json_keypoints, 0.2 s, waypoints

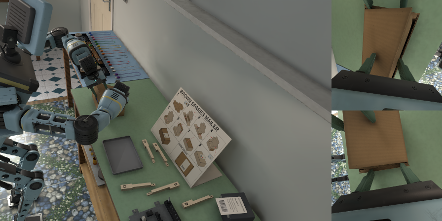R 582 -128 80, 3 48 -88, 100 -2 2, 73. L 545 -2 104, 35 -2 -94, -94 6 -35, 61. Base. Camera 174 -1268 1017, 44 66 -61, 88 -45 14
{"right": {"points": [579.1, -185.4, 185.2, 535.7, -127.2, 78.8, 629.1, -129.1, 80.8]}, "left": {"points": [503.5, 0.5, 216.3, 507.3, 0.2, 89.7, 582.8, -4.4, 117.7]}, "base": [0.0, 0.0, 0.000]}

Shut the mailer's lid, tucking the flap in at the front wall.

{"right": {"points": [582.5, -181.5, 170.6, 535.4, -125.3, 64.6, 629.5, -126.7, 63.8]}, "left": {"points": [517.2, 0.9, 216.2, 502.5, 1.3, 89.8, 584.9, -3.0, 108.6]}}
